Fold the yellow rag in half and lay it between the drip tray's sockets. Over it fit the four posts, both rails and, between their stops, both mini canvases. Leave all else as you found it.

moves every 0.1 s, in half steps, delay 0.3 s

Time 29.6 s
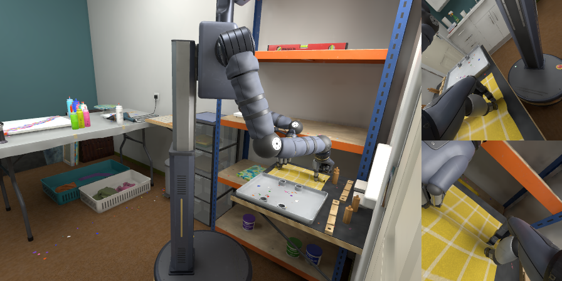C517 R631617498500600500563500578000t515532624i517546624m507545563r490541557l478541551e551559435 L595617526500600499562501578000t515458625i516444626m506456567r490460559l479460553e555549590

R494416503 L493416507l500499499
R493416505 L493418507m500499499r500498499
R495422505 L493424505
R496438503 L494438503
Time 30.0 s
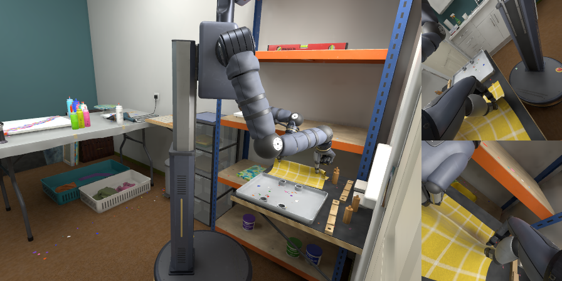C517 R630604498501600500563499578000t515532624i518546624m507545563r490543556l478542551e551558433 L594604526500600499562501578000t515458625i516444626m506456563r490459557l478459552e555547595

R496456502 L496456503
R498478502 L498478502r499499500
hold
hold
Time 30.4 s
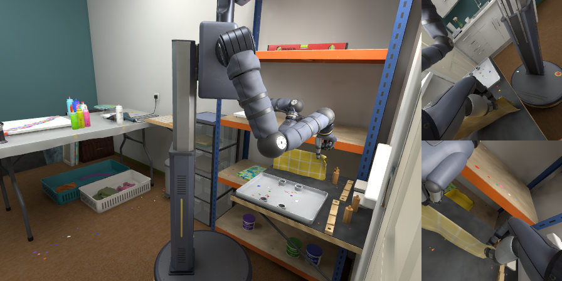C517 R629588499501600500563499578000t515532624i518546624m507545563r490543556l478542551e554557431 L593587527500600499562501578000t515458625i516444626m506455563r490457556l478458551e556544599

hold
hold
hold
hold
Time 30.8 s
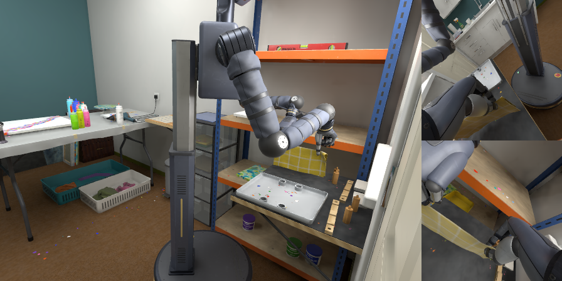C517 R628585499500600500563500578000t515532624i518546624m507545563r490543556l478542551e555556431 L593585528500600499562501578000t515458625i516444626m506455563r490457556l478458551e556543600

hold
hold
hold
hold
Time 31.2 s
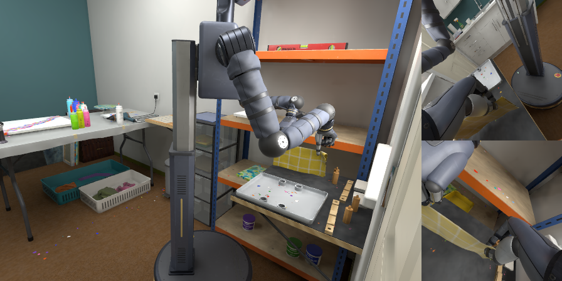C517 R628585499500600500563500578000t515532624i518546624m507545563r490543556l478542551e555556431 L593585528500600499562501578000t515458625i516444626m506455563r490457556l478458551e556543600

hold
hold
hold
hold
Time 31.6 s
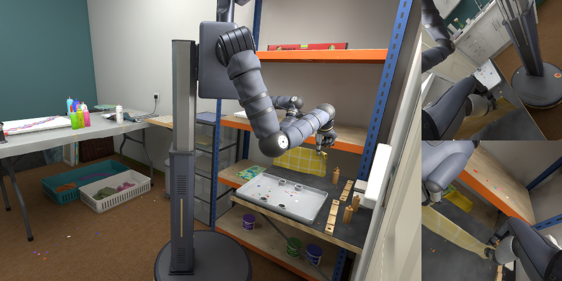C517 R628585499500600500563500578000t515532624i518546624m507545563r490543556l478542551e555556431 L593585528500600499562501578000t515458625i516444626m506455563r490457556l478458551e556543600

hold
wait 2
R492500487 L492500487
R481498472 L481500472
R470498452 L467498454
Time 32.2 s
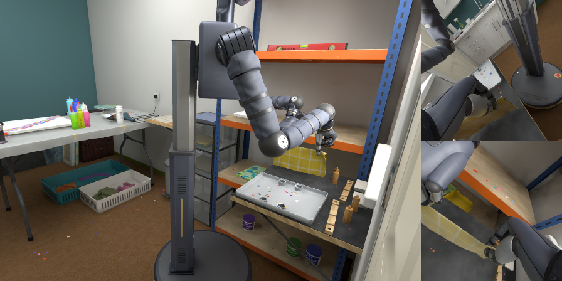C517 R628585499500600500563500578000t515532624i518546624m507545563r490543556l478542551e555556431 L593585528500600499562501578000t515458625i516444626m506455563r490457556l478458551e556543600

R459498437 L457498438
R451500426500498500500 L449498425
R447500421 L445498419500498500500
R445498419e434486432 L444498417
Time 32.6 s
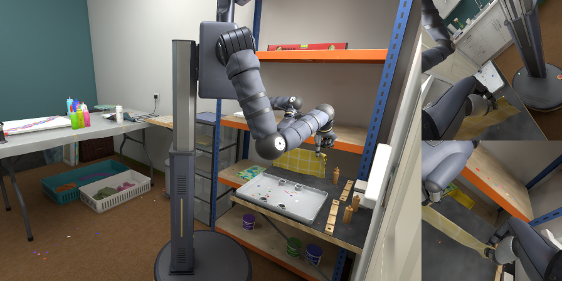C517 R624585492500600500563500578000t515532624i518546624m507545563r490543556l478542551e551557426 L588585520499600499562501578000t514458625i516444626m506455563r490457556l478458551e556545597

R446498417e431480433 L444498417
R446500417 L444498417
R446500417500498500500 L444498417
R446498417 L444498417
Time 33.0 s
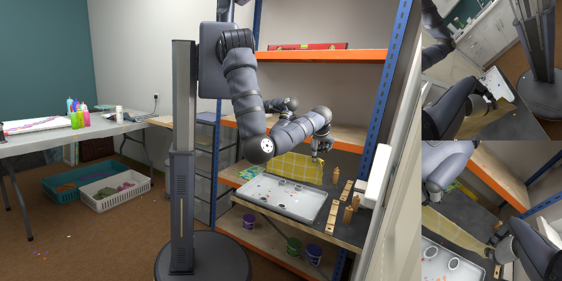C517 R613585474501600500562499578000t515532624i518546624m507545563r490543556l478542551e538555411 L576584502499600499562501579000t514458625i516444626m506455563r490457556l478458551e556549588

R446498417 L444498417500498500500
R445500419e428440443 L443498419
R445500419e429436451 L445498419
R447502419500498502500e433434458 L445500421
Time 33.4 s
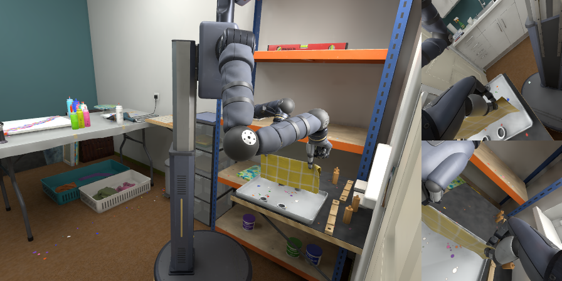C517 R601584456501600501561499579000t515532624i518546624m507545563r490543556l478542551e523546395 L565584484500600499562501579000t514458625i516444626m506455563r490457556l478458551e556554574

R451506426 L449506425e495502439
R464526445 L462524445e512492467
R479544471498500502500 L481542472498500502500e523488495
R502550500493500505500 L504550502493498505500e511496526
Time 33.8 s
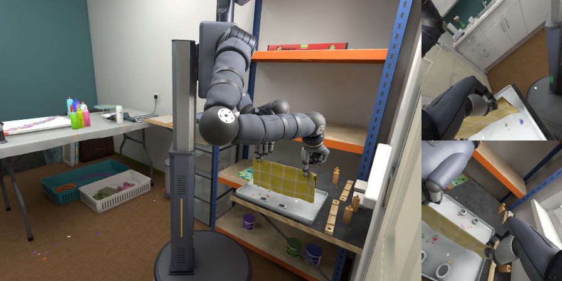C517 R590584438501600501561499579000t515532624i518546624m507545563r490543556l478542551e508532384 L553584466499600500561501579000t514458625i516444626m506455563r490457556l478458551e554556559

R517546522489500509500 L521548527487498508500
R528540536484500512500 L528544538484500512500
R529538540482500512500 L529540540484500512500
R530536538482500512500 L531538540484500512500
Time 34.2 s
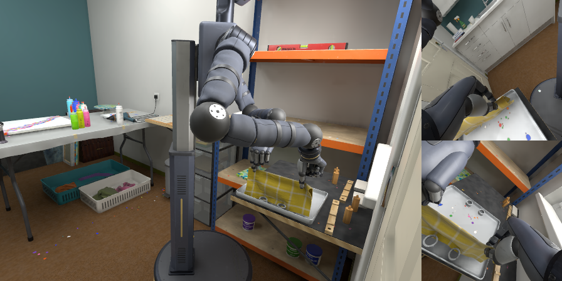C517 R587593434498600498561503580000t515532624i518546624m507545563r490543556l478542551e502530383 L550593461497600497561504579000t514458625i516444626m506455563r490457556l478458551e557554556

R530536538484500512500i501493497 L531538540482500512500
R532536538484500512500 L530538538482500514500
R530538538484500512500 L529538540484500512500
R530538538484500512500 L529540540484500512500
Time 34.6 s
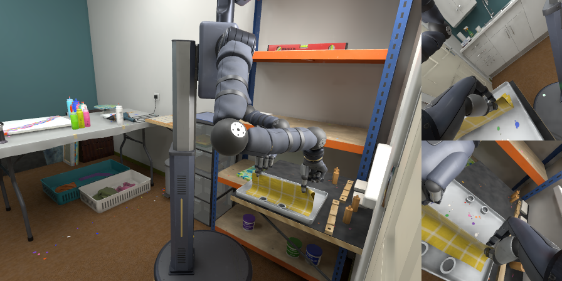C517 R592602441489598485560518578000t515532624i518546624m507545563r490543556l478542551e515540389 L556601469488598485560519578000t514458625i516444626m506455563r490457556l478458551e554556566

R530536538484500512500 L530538538484500512500
R524530533487500510500 L526532531487500510500
R519524524491500507500 L519526524491500507500
R510512513496500503500 L508514513496500503500
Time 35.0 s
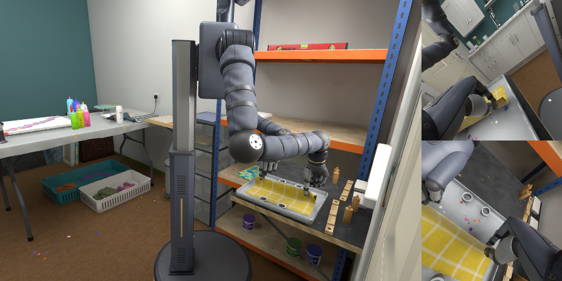C517 R599610449480594474557533575000t515532624i518546624m507545563r490543556l478542551e527550400 L562610477479594472557534575000t514458625i516444626m506455563r490457556l478458551e551557572

hold
hold
hold
hold
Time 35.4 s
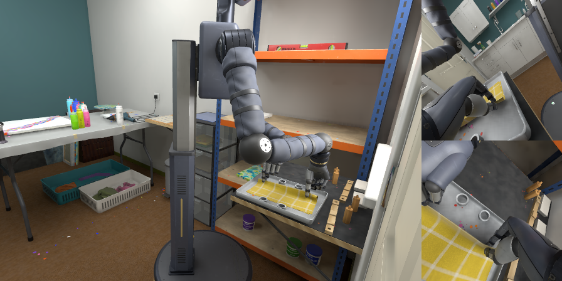C517 R602614454475592468555540573000t515532624i518546624m507545563r490543556l478542551e535554408 L565614481475591467555542572000t515458625i516444626m506455563r490457556l478458551e550557573

L502498502
R502498502t501509498i500498499m500500501r500500501l500500501 L502496502t501492497i501506497m500501501r500501501l500501501
R503494504t501500499i499510502m500499505r500497503l501499503 L503494504t501505499i500496499m500502504r500500503
R505490507t500492500i497525503m500498508r500497506l501498507 L505492507t501517499i499487500m500503508r500502508l501503506
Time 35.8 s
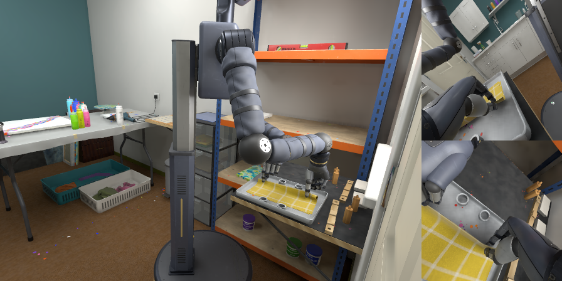C517 R602614453476592468556540573000t515532624i518546624m507545563r490543556l478542551e535554408 L565614481475591467555541572000t515458625i516444626m506455563r490457556l478458551e550557573

R507488509t501490500i498523501m500500506r500498505l500498505 L507488509t500520499i498485500m500501506r500502505l501502505
R508484513500500498500i498520499m500500506r500500504l500499503 L509484511502500500500m500500504r500501503
R509470511509500493500t500496500i499508498m500500504r500500502l500500502 L509470511509500493500i499495500m500500502r500500502l500500502
R507456509518500486500i500503500r500500502 L507456509516500486500m500500502
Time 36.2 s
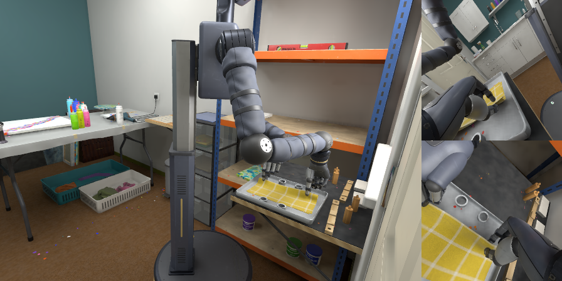C517 R603612454476592468556540573007t515529624i516559627m507543569r490540560l479540555e536554408 L566612482475591467555541572004t515466625i516437625m506458568r490458561l478460554e550557574

R505450507522500483500r500500502 L505448509520500484500m500500502r500500502l500500502
R505452507520500484500r500500502l500500502 L505452509522500485500m500500502r500500502
R503470504511500491500r500500502 L503470504513500490500m500500502l501500502
R502490502504500497500 Lm500499502r500501501
